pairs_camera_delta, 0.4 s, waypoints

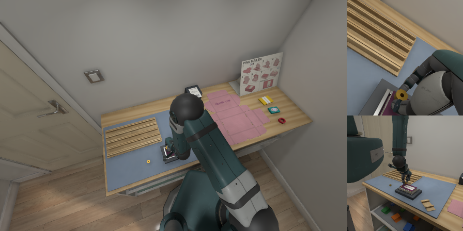R -43 216 911, -21 57 79, -29 -81 51, 5, tips 15 34 123, 15 63 125, 7 44 64. Base. Head 26 57. Camera 955, 0 -54 -84

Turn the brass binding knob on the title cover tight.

position x=+4 y=+2 z=+1 rotation rx=-2.4 ry=-7.7 rz=+34.1 grip=-5 thumb thumb_x=+1 thumb_y=+12 thumb_z=-4 index index_x=+2 index_y=-14 index_z=-5 middle middle_x=+0 middle_y=+1 middle_z=+0 | head pan=-0.1 tilt=+0.0
